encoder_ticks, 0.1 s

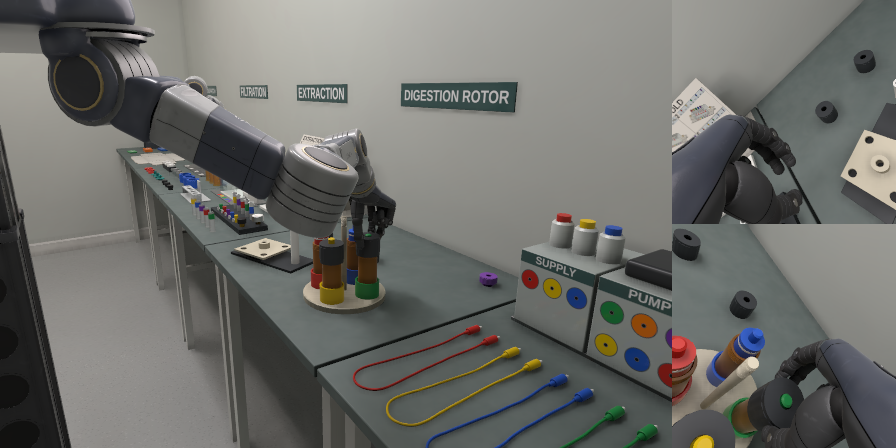R joints 41 65 -89 88 50 -56 25, 558 -104 926, 0 0 -100, 89 45 0, 45, tips 14 17 124, 24 76 125, 6 77 125, -9 40 58, -21 39 52. L joints 90 92 -94 106 85 -49 9, 452 379 1032, 0 0 -100, -99 15 0, 23, tips 15 -28 124, 24 -66 125, 6 -66 125, -10 -40 66, -22 -39 60. Torso joints 631. Base. Camera 26 -891 1245, 48 83 -29, 87 -50 -1
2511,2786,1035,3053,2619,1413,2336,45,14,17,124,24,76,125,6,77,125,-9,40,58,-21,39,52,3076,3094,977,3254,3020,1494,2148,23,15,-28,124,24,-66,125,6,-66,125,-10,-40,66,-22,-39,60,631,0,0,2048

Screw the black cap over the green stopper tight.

2447,2739,1060,3077,2401,1247,2673,30,16,32,122,23,70,124,6,71,124,-10,40,58,-21,40,52,3075,3095,978,3253,3021,1493,2148,23,15,-28,124,24,-65,125,6,-66,125,-10,-40,66,-21,-39,60,631,0,0,2048
